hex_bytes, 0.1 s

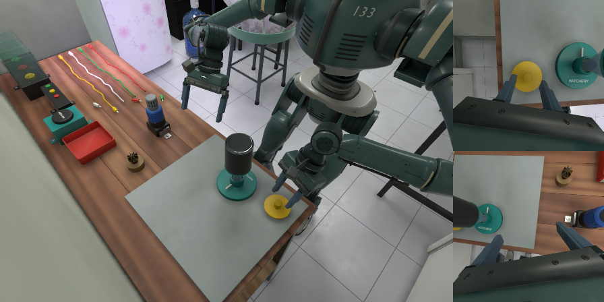R -72 521 585, -21 89 -40, -89 0 46, 110. L 159 619 354, -33 93 -18, -51 -2 86, 48. Base. Camera 683, 0 77 64, 100 -1 0

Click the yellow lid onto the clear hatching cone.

80080080080080080000680B7FD869800800800EBA800800800
